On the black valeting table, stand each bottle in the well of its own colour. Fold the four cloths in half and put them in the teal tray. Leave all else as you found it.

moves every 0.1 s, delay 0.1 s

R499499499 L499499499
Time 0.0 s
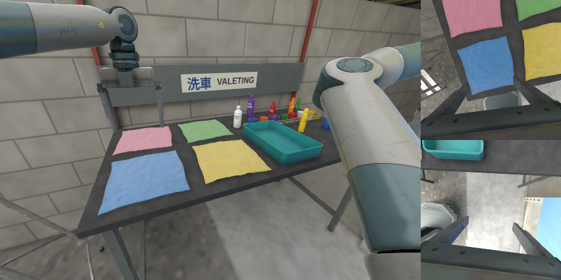C527 R656561352500600500597500526128e575515340 L445552366500600500597500526128e404500293 E485527

R499497499 L499498499
R499493499e500496501 L500494499e502497502
R499487498e500490501 L500488498e502490502
R500480498e500482501 L500480498e501482502
R499473498e500477501 L499474498e501477502
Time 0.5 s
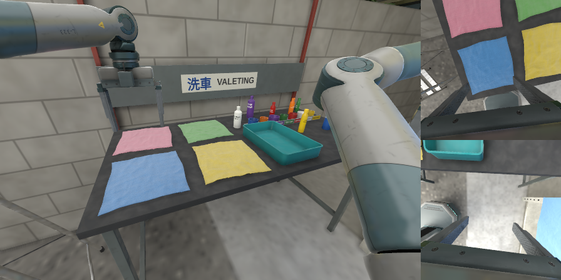C527 R656561352500600500597500526128e575514340 L445552366500600500597500526128e405499293 E485527

R499467499e500472500 L499468499e503474502
R499465499e501471499 L499466499e504473502
R499467499e501472499 L499467499e504473502
R500469499e500473500 L499469498e503474502
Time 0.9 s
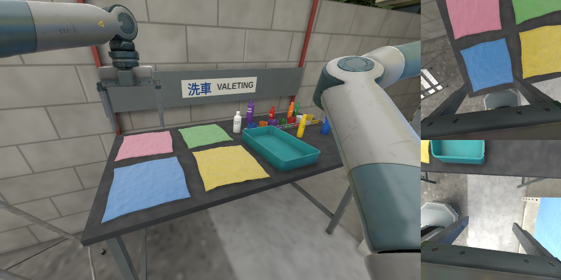C527 R656560352500600500597500526128e575514339 L445551366500600500597500526128e405499293 E485527

R500471499e500474501 L499471498e502475502
R499470499e500474501 L500471498e502475503
R499472499e500475501 L499473499e501475503
R499471498e500474501 L499472499e502474503
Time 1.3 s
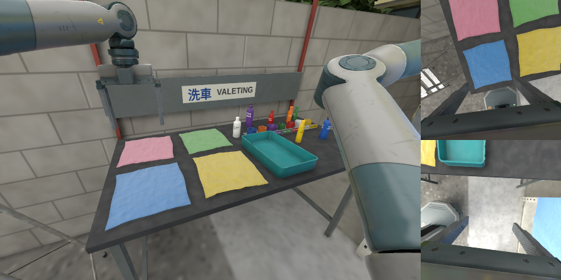C527 R656559352500600500597500526128e575514339 L445550366500600500597500526128e405499293 E485527

R499471498e500474501 L499472499e502474502
R499470498e500473501 L499471498e502474502
R499470499e500474501 L500471498e502474502
R499471499e500474501 L500471498e502474503
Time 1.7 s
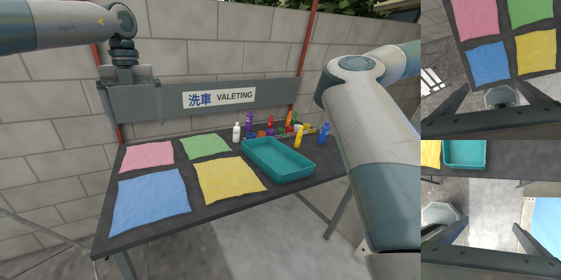C527 R656560352500600500597500526128e575513339 L445550366500600500597500526128e405498293 E485527

R499471499e500473501 L499471498e502474503
R500471498e500473501 L499471499e502474503
R500470498e500473501 L499471498e502474503
R499471498e500474501 L499471498e502474503
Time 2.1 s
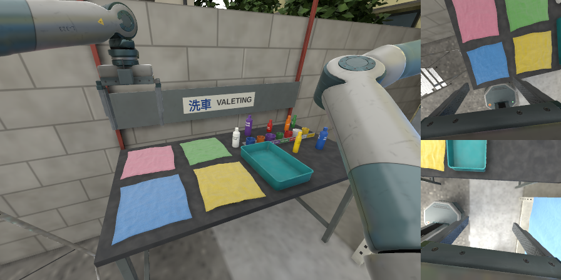C527 R656560352500600500597500526128e575514339 L445550366500600500597500526128e405499292 E485527

R499472499e499475501 L499473498e501475502
R499476499e499477502 L499476499e501476503
R499481499e499481503 L499482499e500480503
R499488499 L499489499
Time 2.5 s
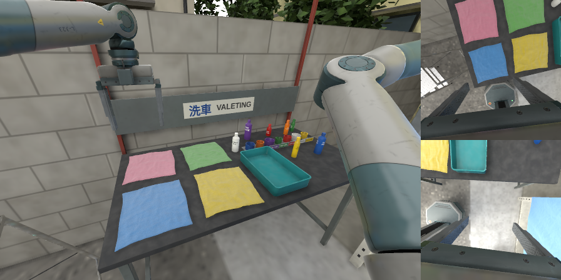C527 R656560352500600500597500526128e575514339 L445550366500600500597500526128e405499292 E485527

hold
hold
hold
hold
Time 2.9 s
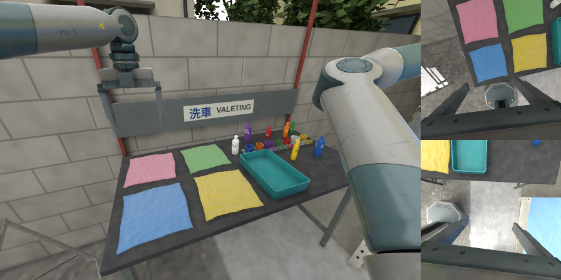C527 R656562352500600500597500526128e575515340 L445552366500600500597500526128e404500293 E485527

hold
R499497496
R498495488498500499500
R497491476494500497500
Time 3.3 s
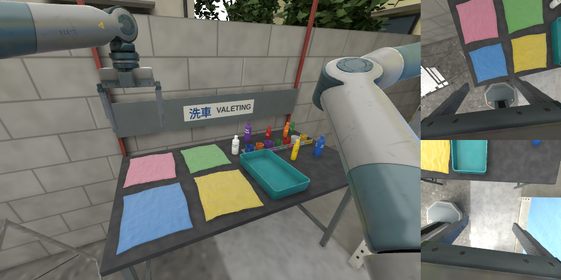C527 R656561352500600500597500526128e575515340 L445552366500600500597500526128e404500293 E485527

R494485460490500496500
R489478444486501495500
R481471429482501495500
R472463417479502496500
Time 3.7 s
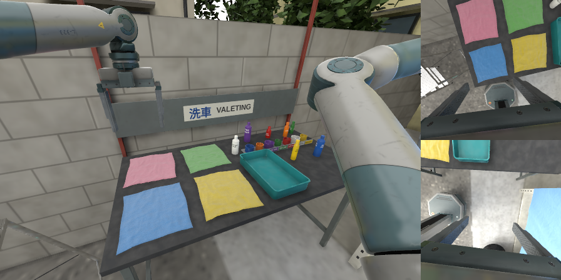C527 R654557339505599489597499526128e571515340 L445552366500600500597500526128e404500292 E485527

R460457408477503498500
R447454402476504500500
R434453401477505503500
R422454404478505506500e459503501
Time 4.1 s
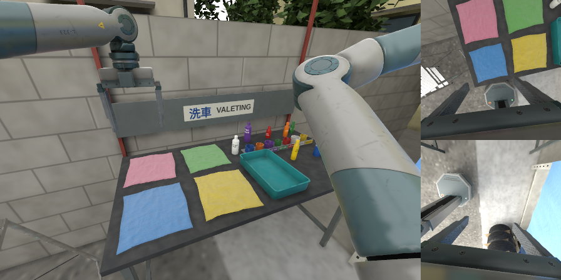C527 R642544310507594465597501523128e562514341 L445552366500600500597500526128e404500293 E485527

R413458411481506509500e460505501
R409464419484506511500e462507501 L500499498
R409471430487506512500e465508500
R414478441490506513500e468508499
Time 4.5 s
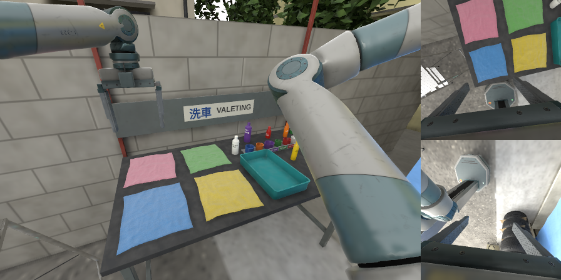C527 R615531282497585448598513516128e549514340 L445552366500600500597500526128e405500293 E485527

R423484452493505513500e472508499
R436489463495505511500e478507499
R452493473497503509500e484507500
R470496483498502506500e490506501
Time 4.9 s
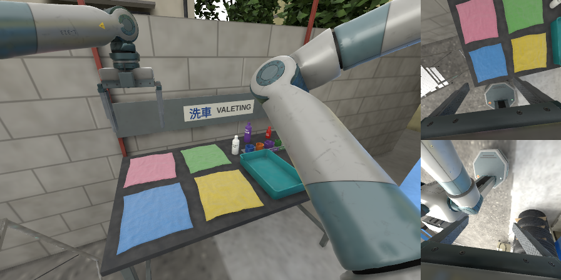C527 R591526267484580443596526510128e540515339 L445552366500600500597500526128e405500293 E485527

R484498491e495505501
R494499496499501502500e498504501
hold
hold
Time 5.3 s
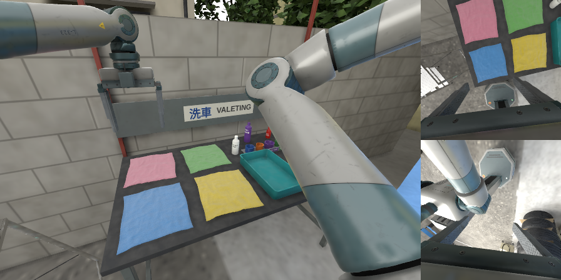C527 R586526265480579442595530508128e537516339 L445552366500600500597500526128e405500293 E485527

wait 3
R499499498
R499498497
hold
hold
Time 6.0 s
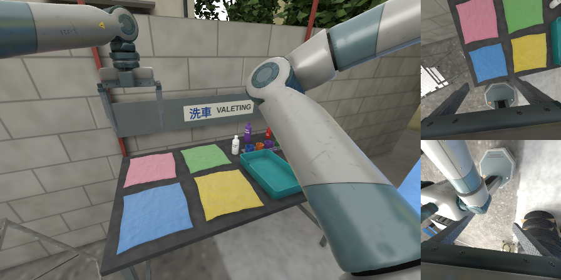C527 R586526264480579442595530508128e537516339 L445552366500600500597500526128e405500293 E485527

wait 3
R499499497
R498498496500501500500
R496497494500502500500e504504503
R493495493501503499500e507505504
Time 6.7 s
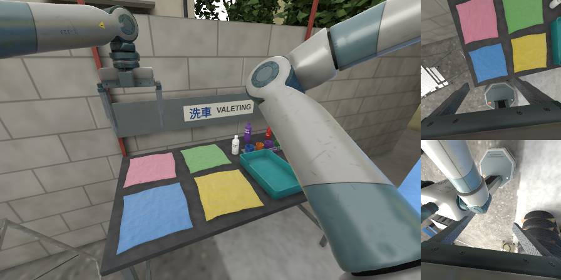C527 R586525264480579442595530508128e537515339 L445552366500600500597500526128e405500293 E485527

R491494492501504499500e509506505
R489493491501504499500e511506505
R486493490501505498500e513508506
R484492489501506498500e515507506
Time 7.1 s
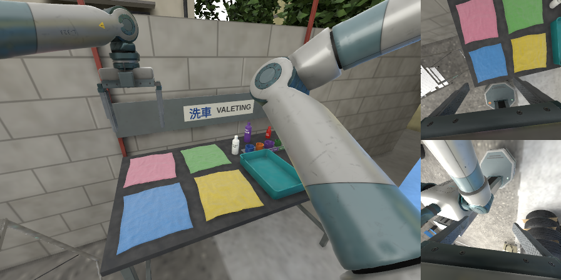C527 R583524262478579443595529504128e540516340 L445552366500600500597500526128e405500293 E485527

R481492489502507498500e517508506
R478492489502508498500e520508506
R475493490502509497500e522510507
R472493491502509496500e524511507
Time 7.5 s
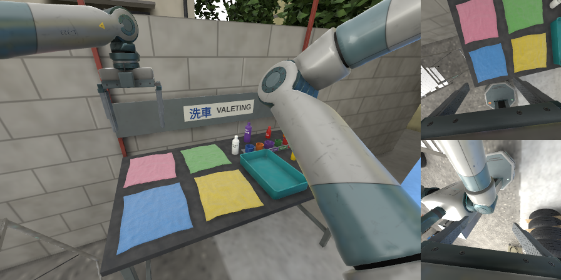C527 R577522259476581446596527498128e546517341 L445552366500600500597500526128e405500293 E485527

R469494493502510496500e525511507
R467496496502510496500e527513507
R464498499502511495500e529513506
R463502503503511494500e530514506
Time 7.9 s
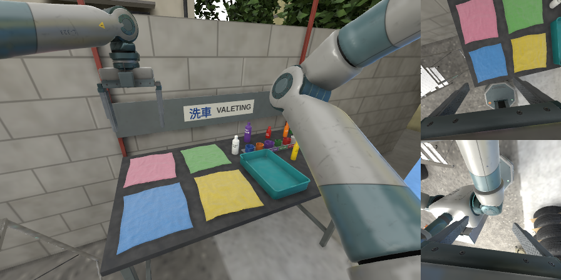C527 R568520257475583451597522489128e554519343 L445552366500600500597500526128e405500293 E485527

R462505507503511493500e533515505
R462508511503510493500e536517505
R462512515503510492500e536518504
R464516519502510491500e537519503
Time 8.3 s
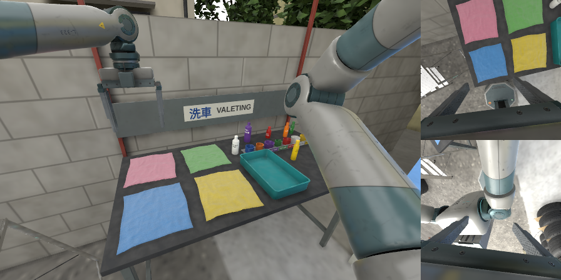C527 R556521259477587457596515478128e564523344 L445552366500600500597500526128e405500293 E485527

R466520523502510490500e537519502
R469525527502510489500e539519500
R473529530502509488500e539519499
R477534533501508488500e539520497
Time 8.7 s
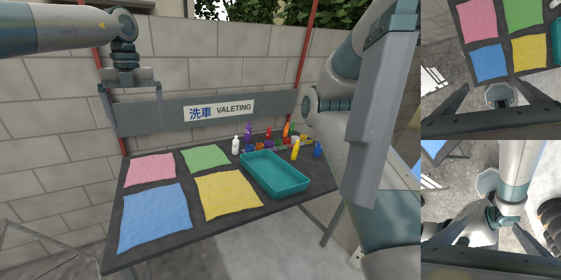C527 R545527266483590461595504468128e575528345 L445552366500600500597500526128e405500293 E485527

R483538534500507487500e540521496
R489542535499507487500e542522494
R492547538499506488500e543523492
R489551547500505494500e547525489
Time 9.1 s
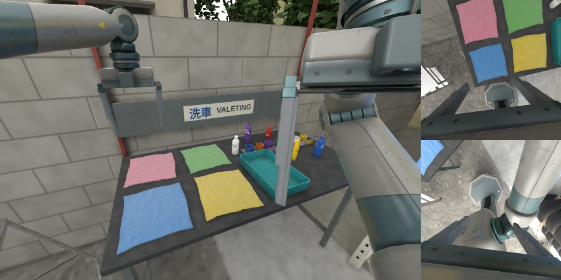C527 R538539277494592462591490460128e588534344 L445552366500600500597500526128e405500293 E485527

R482551558504503503500e546525487
R477547568510501511500e542525487
R476541575516499516500e538524487
R480535579520498517500e534521486
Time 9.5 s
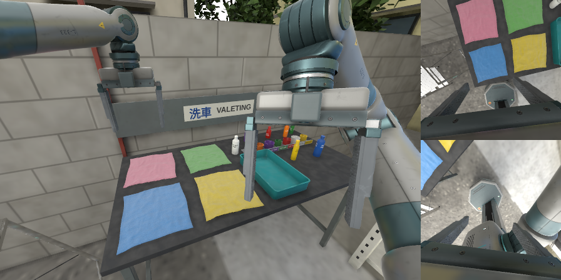C527 R533555294494593463589489457128e602541340 L445552366500600500597500526128e405500293 E485527

R486531582522497515500e533518485
R495529583524497511500e530516485
R504528584525497507500e528516485
R512526582526496504500e526516485
